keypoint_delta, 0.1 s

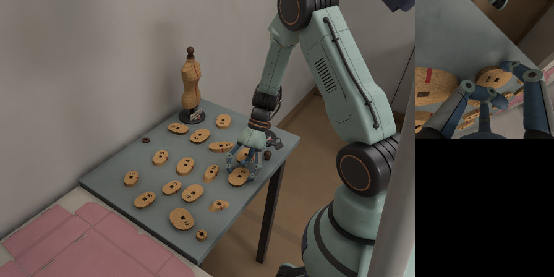R 121 749 785, -26 87 -42, -44 -50 -75, 55, tips 0 28 102, 34 19 148, -34 19 148. Base. Camera 1576, 1 61 79, 100 -1 0

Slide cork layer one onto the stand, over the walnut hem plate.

R500498500493492489505507511i493499499m506498499
